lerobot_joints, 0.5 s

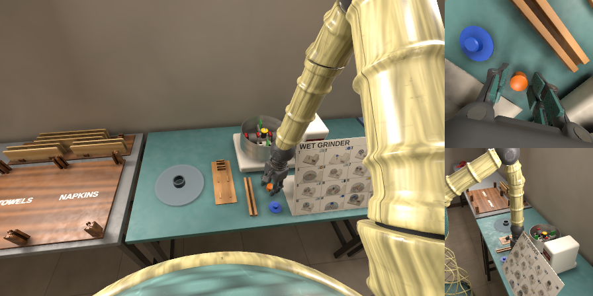R joints 125 9 -1 121 -48 -5 -73, 582 -273 872, 0 1 -100, 92 40 0, 46. Torso joints 767. Base. Camera 131 -10 1616, 68 -8 -72, -12 -99 0
{"j1.pos": 125.0, "j2.pos": 8.8, "j3.pos": -0.8, "j4.pos": 121.1, "j5.pos": -48.0, "j6.pos": -5.4, "j7.pos": -73.5, "grip.pos": 41, "t1.pos": 767.0, "forward.pos": 0.0, "left.pos": 0.0, "turn_left.pos": 0.0}

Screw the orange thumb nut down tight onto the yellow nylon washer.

{"j1.pos": 124.7, "j2.pos": 8.7, "j3.pos": -1.0, "j4.pos": 121.1, "j5.pos": -48.1, "j6.pos": -4.9, "j7.pos": -73.4, "grip.pos": 22, "t1.pos": 767.0, "forward.pos": -0.1, "left.pos": 0.0, "turn_left.pos": 0.0}
